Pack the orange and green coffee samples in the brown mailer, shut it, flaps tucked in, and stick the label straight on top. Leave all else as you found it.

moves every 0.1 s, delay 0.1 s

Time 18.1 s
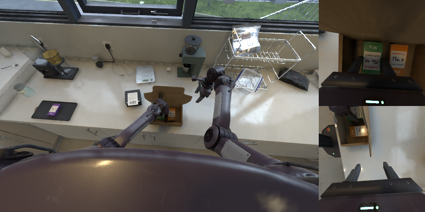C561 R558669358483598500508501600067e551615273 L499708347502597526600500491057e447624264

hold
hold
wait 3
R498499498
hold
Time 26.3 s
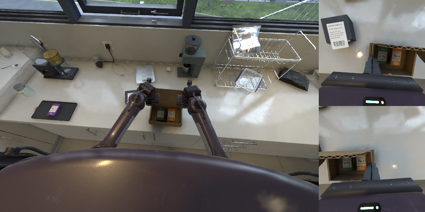C561 R535673344503595530600500491002e555627242 L483673348502595530600500493002e438626255

R498517480525500498500 L500516481525500498500
R499518483521496497500 L498517483521504500500e452482508
R500516488517495497500 L498515488518505501500e473487509
R501512492513496497500 L499511493513504502500
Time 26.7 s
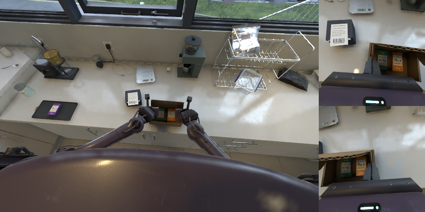C560 R534680338505579561600500491002e576625229 L482680342505579561600499493002e411621255

R501508494508496497500 L499506495508503502500
R500505496 L500502497503502501500
R500502497 L501500498
hold
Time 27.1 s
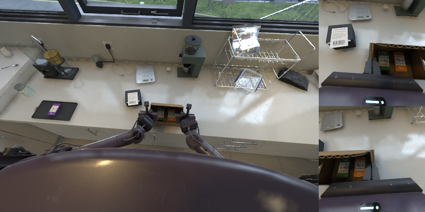C560 R535682336505571570600498495002e580623226 L482683340506571570599502489002e407618256

hold
R500499499500500500500
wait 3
R500500499501500500518
hold
hold
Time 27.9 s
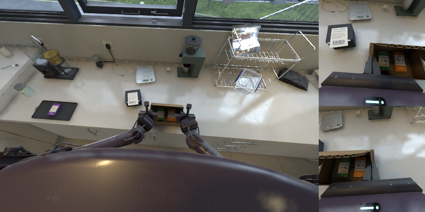C560 R535682336506572570600498494002e580623226 L482683340506571570599501489002e407619256

hold
hold
hold
R501498499500500500500
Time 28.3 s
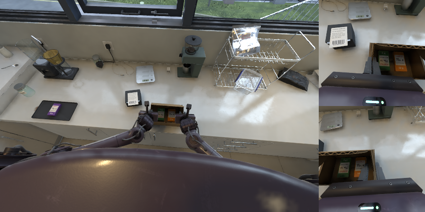C560 R535682336505571570600498494020e580623225 L482683340507572569599501489002e407619256

R501494492499499500500
R503488485
R507482483499496496500
R512479484498491490500
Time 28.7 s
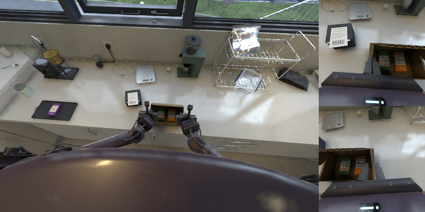C560 R536679331505572569600497496020e582622223 L482683339507572569599501489002e407619256

R517479488496487484500
R521480492495485480500
R519477500493484477500
R513473506492483476500
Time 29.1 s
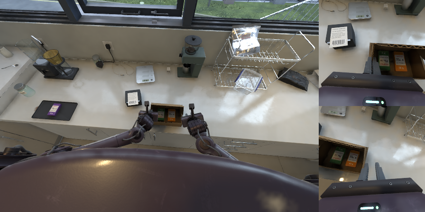C560 R543670327510575565594472518020e593616224 L482683340506572569599501489002e407619256

R506468515490482478500
R499464522488481480500
R494461525487479483500
R492462524486476486500
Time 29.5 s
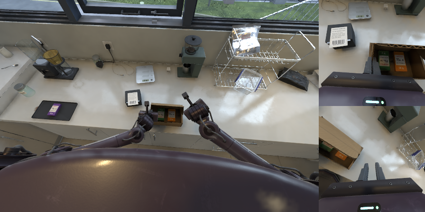C560 R545655335518580557571449549020e596614235 L482683339506572569599502489002e407619256

R483472518485474489500
R469483514485473492500
R455494509487473494500
R445505503489474495500
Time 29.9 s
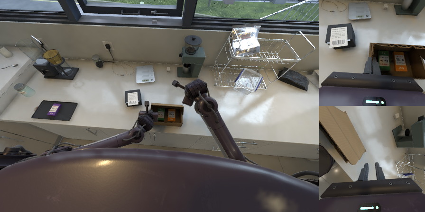C560 R535645343510590543537456582020e571625242 L482683339506572569599502489002e407619256

R446512498492479496500
R453514495495486498500
R465514494497493499500
R477512494
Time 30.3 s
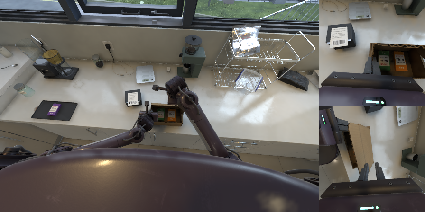C560 R513650342504594534509465593020e558625250 L482683339506572569599502489002e407619256

R489507496
hold
R500499499
hold
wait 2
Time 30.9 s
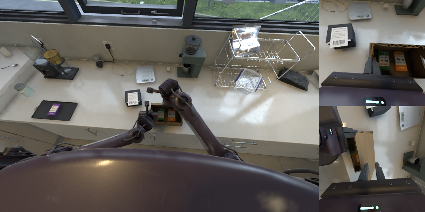C560 R508653342504594534509466594020e557625252 L482683339506572569599502489002e407619256

R501500499
R502500499
hold
hold
R501499499500500500521 L500500499500500500518
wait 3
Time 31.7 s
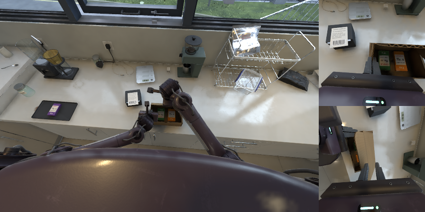C560 R508653342504594534509466594020e557625252 L482683339506572569599502489002e407619256

hold
L501499499
L501499499501500500500
L501500500503500500500
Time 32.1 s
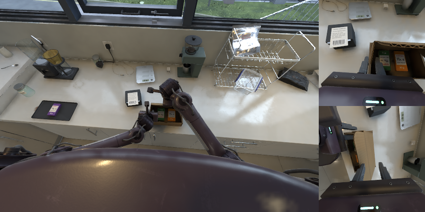C560 R508653342504594534509466594041e557625252 L482683339506572569599502489020e407619256

L501501501506501499500
L500502502511501499500
L500504503515501499500
L500505504518501499500
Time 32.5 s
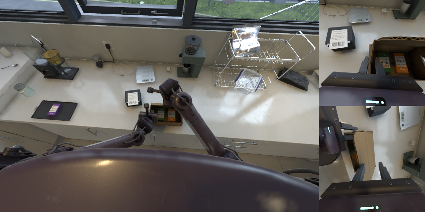C560 R508653342504594534509466594041e557625252 L482684340507565575599502489020e408619256

L500505505521501498500
L500504504520501498500
L500504502517501499500
L500503501513501499500
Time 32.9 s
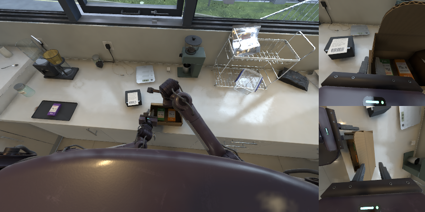C560 R508653342504594534509466594041e557625252 L482686343510540591599503488020e414622255

L500501500509501499500
hold
L500500499501500500500
hold
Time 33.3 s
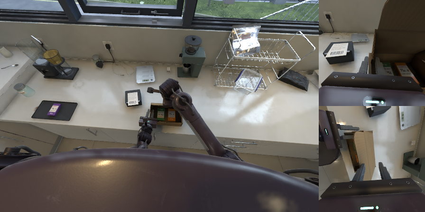C560 R508653342504594534509466594041e557625252 L482687343512527596599503487020e419624254

hold
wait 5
L500500500500500500480
hold
L501499499
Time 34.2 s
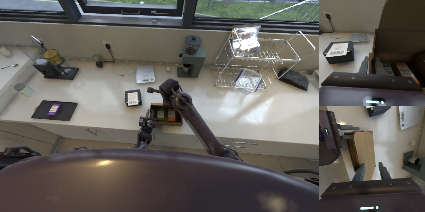C560 R508653342504594534509466594041e557625252 L482688343512527596599503487020e419624254

hold
hold
hold
R500502497500499501500
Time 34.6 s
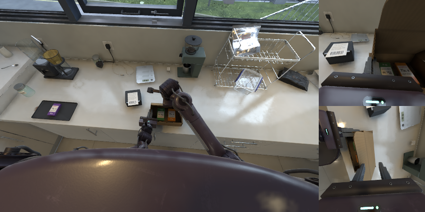C560 R508653342504594534509466594041e557625252 L482688343512527596599504487002e420624254

R500509492500498501500
R501517489499498500500
R501523489497499500500
R501527494495500500500
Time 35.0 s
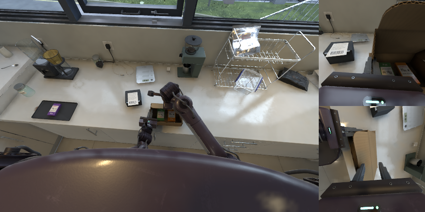C560 R508657339502594533507467594041e558626249 L482688343511527596599504487002e420624254

R501528500493500500500
R502527505492500500500
R502524508492500501500
R501520509492500501500
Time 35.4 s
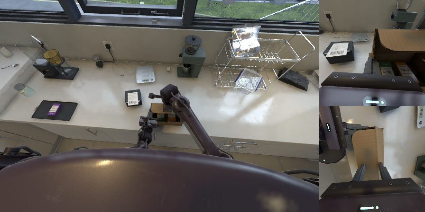C560 R508668339502598521507478597042e553626249 L482688344511528595599504487002e420624254

R501519508494500500500
R502516506496501500500
R502510502
hold
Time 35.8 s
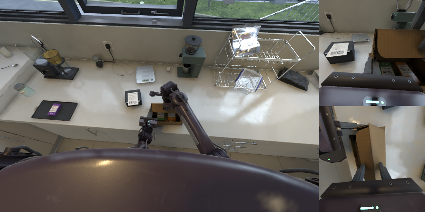C560 R509673343501599514507486599041e548624254 L482688344510528596599505488002e420624254

hold
L501497498501501499528
hold
hold
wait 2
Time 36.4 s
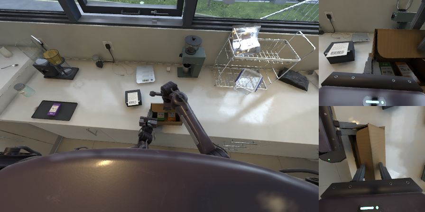C560 R509674343501599514507486599041e548624254 L482688344510528595599505488002e420624254

hold
L500501498
L498498492e495498501
L496495483
